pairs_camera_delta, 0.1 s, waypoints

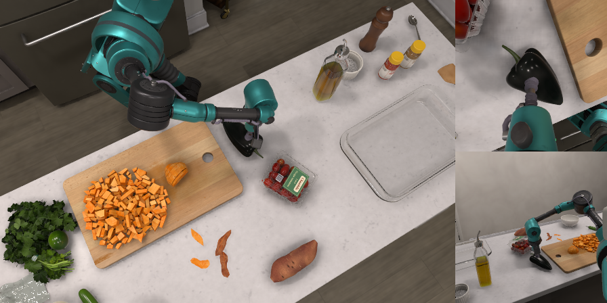R 62 -41 1072, -10 53 84, -96 16 -22, 0. Camera 1031, 1 -36 -93

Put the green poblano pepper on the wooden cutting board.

position x=-1 y=+2 z=+3 rotation rx=-0.2 ry=-0.1 rz=-0.2
